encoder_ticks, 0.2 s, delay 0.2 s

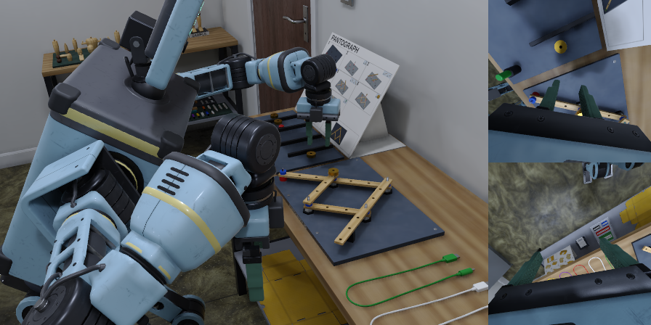R joints 145 81 -81 126 -67 113 -131, 349 -384 231, 0 -1 -100, 0 100 -1, 110. L joints 109 55 -69 104 86 -103 -58, 511 306 90, 0 0 -100, 96 -28 0, 38. Torso joints 345. Base. Camera 386 -995 744, -6 88 -48, 100 3 -8
3695,2970,1126,3476,1281,3338,563,110,3286,2671,1267,3233,3023,882,1384,38,345,0,0,2048

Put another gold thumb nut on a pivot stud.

3695,2970,1126,3476,1281,3338,563,110,3289,2721,1258,3243,3029,894,1534,38,345,0,0,2048
